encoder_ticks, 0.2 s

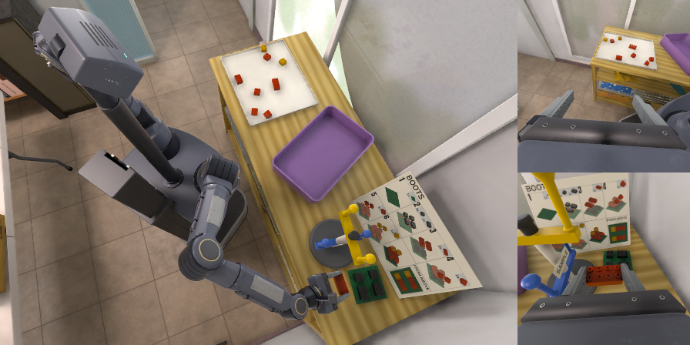R joints -19 -53 -102 84 18 38 88, -15 -755 187, 66 -55 -51, -65 -76 -1, 62. L joints 70 -16 -16 115 42 85 56, 216 423 318, 71 -34 -62, -43 -90 0, 110. Torso joints 522. Base. Camera -153 -482 1156, 31 18 -94, 56 -83 2
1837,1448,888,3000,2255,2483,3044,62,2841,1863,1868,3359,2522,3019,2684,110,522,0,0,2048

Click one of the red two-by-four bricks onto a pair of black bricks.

1685,1408,804,2902,2234,2417,3068,52,2842,1863,1868,3360,2523,3018,2684,110,522,0,0,2048
